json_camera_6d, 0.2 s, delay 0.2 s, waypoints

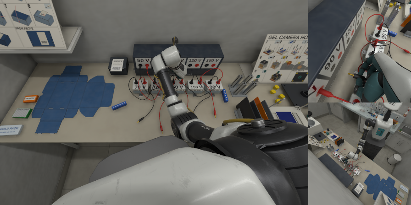R 124 -182 784, -28 11 95, 95 16 26, 0, tips 17 35 106, 19 55 108, 7 46 62, -10 43 55, -22 42 50. Base. Head -20 60. Camera 713, 0 -49 -87
{"arm": {"position": [0.124, -0.182, 0.784], "rotation": [0.124, -0.981, 0.148, 0.952, 0.160, 0.261], "gripper": 0.000, "thumb": [0.017, 0.035, 0.106], "index": [0.019, 0.055, 0.108], "middle": [0.007, 0.046, 0.062], "ring": [-0.010, 0.043, 0.055], "little": [-0.022, 0.042, 0.050]}, "base": [0.000, 0.000, 0.000], "head": [-0.350, 1.051]}

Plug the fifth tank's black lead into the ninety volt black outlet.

{"arm": {"position": [0.124, -0.198, 0.817], "rotation": [0.112, -0.983, 0.148, 0.952, 0.148, 0.268], "gripper": 0.000, "thumb": [0.020, 0.051, 0.097], "index": [0.022, 0.040, 0.098], "middle": [0.007, 0.046, 0.062], "ring": [-0.010, 0.044, 0.056], "little": [-0.021, 0.042, 0.051]}, "base": [0.000, 0.000, 0.000], "head": [-0.350, 1.051]}
